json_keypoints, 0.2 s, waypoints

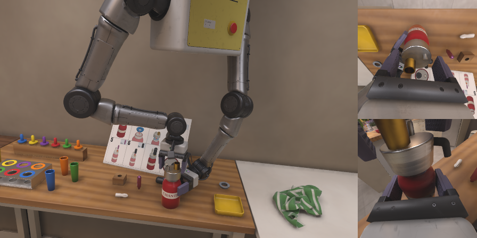R -15 79 82, -9 99 -9, 100 9 0, 73. L -13 86 168, -1 0 -100, 82 57 0, 77. Base. Camera -625 607 606, 72 -63 -29, -64 -77 7
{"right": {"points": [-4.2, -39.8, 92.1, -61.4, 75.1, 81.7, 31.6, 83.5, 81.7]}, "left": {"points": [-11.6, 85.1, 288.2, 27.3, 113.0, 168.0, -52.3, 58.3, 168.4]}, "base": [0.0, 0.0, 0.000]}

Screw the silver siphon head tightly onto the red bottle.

{"right": {"points": [-4.2, -39.2, 92.3, -54.8, 76.2, 81.9, 24.9, 83.4, 81.9]}, "left": {"points": [-12.5, 85.4, 292.2, 18.2, 122.2, 172.0, -45.2, 49.3, 172.4]}}
